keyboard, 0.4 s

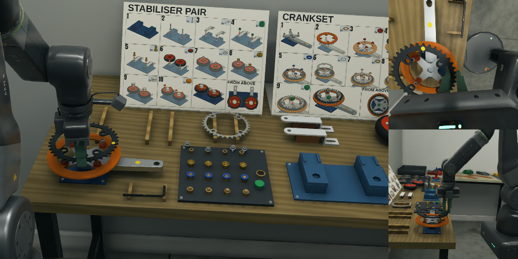R -210 646 796, 0 100 0, 15 0 -99, 13. Base. Camera 737, 3 57 82, 100 -5 0

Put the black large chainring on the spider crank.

> f6 x13
